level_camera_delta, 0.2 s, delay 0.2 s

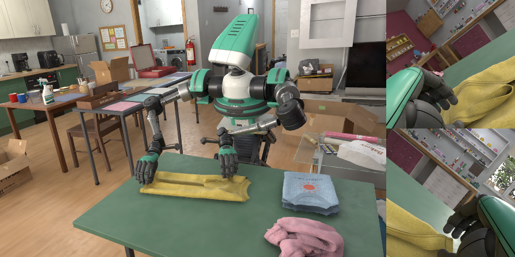R -242 595 1016, -15 82 -56, -22 -58 -79, 23, tips 15 28 124, 21 66 125, 4 66 125, -12 66 122, -28 68 109. L 82 588 1011, -3 82 -56, 4 57 82, 23, tips 15 -28 124, 21 -66 125, 4 -66 125, -12 -66 122, -27 -69 109. Base. Camera 628, -3 34 94, 100 9 0

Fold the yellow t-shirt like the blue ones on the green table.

R503501506523500494499t500500500i500500500m500501500r500500500l501500500 L497502502525494500501t500500500i500500500m500500500r500500500l500500500 B500500500
